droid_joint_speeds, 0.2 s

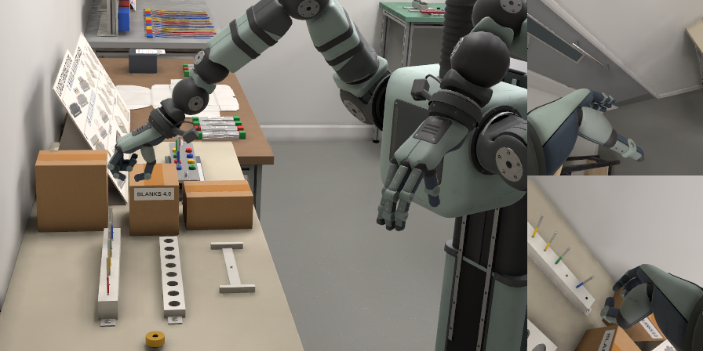R joints 141 -12 -32 114 -20 11 15, 544 -335 142, 11 -4 -99, 94 -33 12, 7, tips 14 25 90, 15 53 92, 6 36 62, -8 34 55. L joints 166 55 44 99 80 -13 -43, 470 382 329, 0 0 -100, -97 -23 1, 81, tips 13 10 103, 18 -89 104, 3 -89 105, -11 -90 102. Torso joints 728. Base. Camera 1155 1148 718, -49 -80 -33, -86 51 4

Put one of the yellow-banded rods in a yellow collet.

[-0.04, 0.03, 0.68, -0.44, 0.53, -0.25, 0.12, 0.91, 0.000, 0.000, 0.000, 0.000, 0.000, 0.000, 0.000, 0.000, 0.000, 0.000, 0.000, 0.000, 0.00, -0.01, 0.00, -0.02, 0.00, -0.01, -0.01, 0.00, 0.000, 0.000, 0.000, 0.000, 0.000, 0.000, 0.000, 0.000, 0.000, 0.000, 0.000, 0.000, -0.003, 0.000, 0.000, 0.00]
